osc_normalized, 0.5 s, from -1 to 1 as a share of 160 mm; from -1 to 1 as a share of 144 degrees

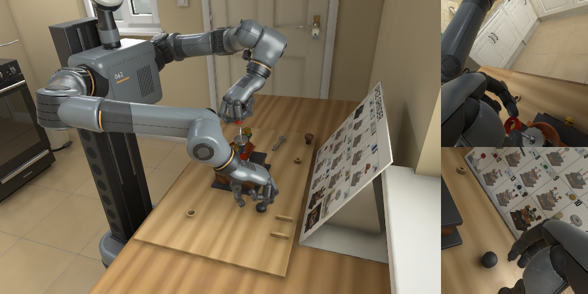R 716 -230 77, 0 0 -100, 76 64 0, 39, tips 17 19 123, 26 75 124, 6 74 124, -13 40 66. L 597 -83 200, -1 -1 -100, 34 94 -1, 8, tips 17 -28 108, 25 -62 109, 6 -44 66, -13 -42 59. Base. Camera 1004 -778 610, -48 71 -52, 85 53 -7

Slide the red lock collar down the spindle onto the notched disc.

[0.000, 0.000, 0.000, 0.000, 0.000, 0.000, 0.19, 0.000, 0.000, 0.000, 0.000, 0.000, 0.000, 0.000, 0.000, 0.000, 0.000, 0.000, 0.000, 0.032, -0.005, -0.057, 0.001, -0.001, 0.004, 0.88, 0.001, 0.013, 0.007, 0.000, -0.011, 0.006, 0.000, -0.003, 0.008, -0.001, 0.002, 0.003, 0.000, 0.000, 0.000]
